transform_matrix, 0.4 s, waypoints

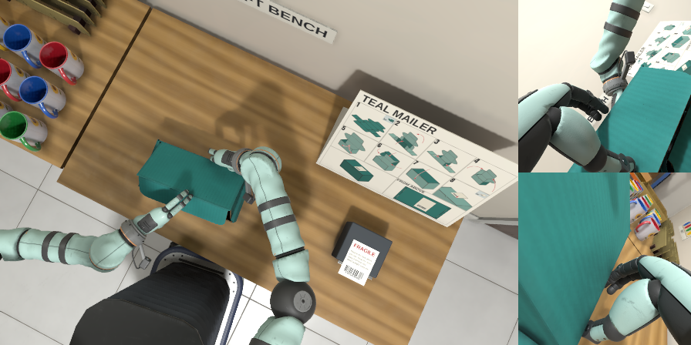R 575 -52 105, 5 -1 -100, 9 100 0, 49, tips 13 11 105, 17 73 106, 4 73 105. L 441 19 181, 67 -29 -68, -51 49 -71, 60, tips 13 -3 104, 18 -76 105, 3 -76 105. Base. Camera 478 -181 1090, 10 4 -99, 31 -95 -1
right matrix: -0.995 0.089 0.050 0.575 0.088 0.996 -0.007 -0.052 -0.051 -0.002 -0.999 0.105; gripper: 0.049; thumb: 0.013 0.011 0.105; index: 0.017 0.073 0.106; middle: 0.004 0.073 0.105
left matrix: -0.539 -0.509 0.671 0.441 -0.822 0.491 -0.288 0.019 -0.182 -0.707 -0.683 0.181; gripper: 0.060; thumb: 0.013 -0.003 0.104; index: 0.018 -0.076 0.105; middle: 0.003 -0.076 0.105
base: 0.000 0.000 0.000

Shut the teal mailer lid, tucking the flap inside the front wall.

right matrix: -0.995 0.084 0.052 0.575 0.083 0.996 -0.009 -0.053 -0.053 -0.005 -0.999 0.105; gripper: 0.058; thumb: 0.013 0.003 0.105; index: 0.018 0.076 0.105; middle: 0.003 0.074 0.105
left matrix: -0.557 -0.594 0.581 0.448 -0.822 0.494 -0.284 0.018 -0.118 -0.636 -0.763 0.179; gripper: 0.059; thumb: 0.013 -0.004 0.105; index: 0.018 -0.075 0.105; middle: 0.003 -0.076 0.106
base: 0.000 0.000 0.001
